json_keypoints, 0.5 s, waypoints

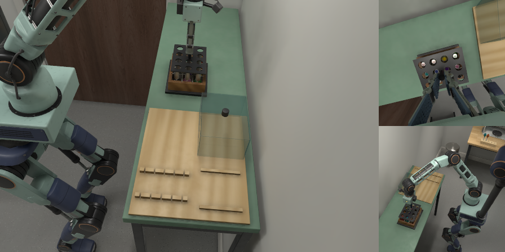R 484 287 150, 0 0 -100, -1 -100 0, 16. Camera 482 -634 779, 2 65 -76, 100 5 7
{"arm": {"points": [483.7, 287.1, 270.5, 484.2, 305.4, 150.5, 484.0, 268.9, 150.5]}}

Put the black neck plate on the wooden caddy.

{"arm": {"points": [482.6, 287.5, 263.4, 483.1, 297.7, 143.4, 483.2, 277.3, 143.4]}}
